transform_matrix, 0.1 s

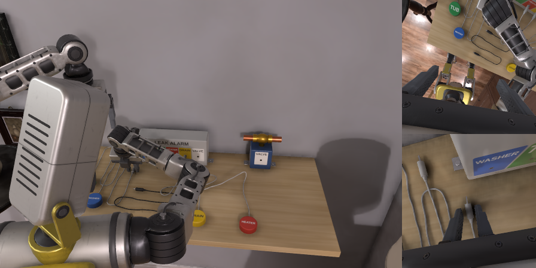R 552 -88 897, 33 -7 -94, -20 -98 0, 23. L 340 -33 1232, 0 0 -100, 0 -100 0, 110. Base. Camera -438 -265 1698, 83 -7 -56, -10 -99 -2
right matrix: 0.921 -0.199 0.335 0.552 -0.187 -0.980 -0.068 -0.088 0.341 0.001 -0.940 0.897; gripper: 0.023
left matrix: 1.000 0.000 0.000 0.340 0.000 -1.000 -0.001 -0.033 0.000 0.001 -1.000 1.232; gripper: 0.110
base: 0.000 0.000 0.000

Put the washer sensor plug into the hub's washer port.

right matrix: 0.921 -0.199 0.335 0.552 -0.187 -0.980 -0.069 -0.089 0.342 0.001 -0.940 0.893
left matrix: 1.000 0.000 0.000 0.340 0.000 -1.000 0.000 -0.033 0.000 0.000 -1.000 1.232
